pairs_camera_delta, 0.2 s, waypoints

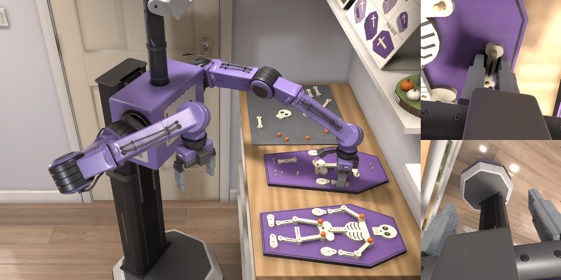R -42 109 1312, 1 81 59, -78 38 -50, 94. L 477 153 1683, 1 81 59, -21 57 -79, 19. Base. Camera 1146, -1 -81 -59

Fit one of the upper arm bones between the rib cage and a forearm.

R: position x=+0 y=+0 z=+0 | L: position x=+0 y=-3 z=-2 rotation rx=+0.0 ry=+0.0 rz=+0.0 | base forward=+0 left=+0 turn_left=+0.0
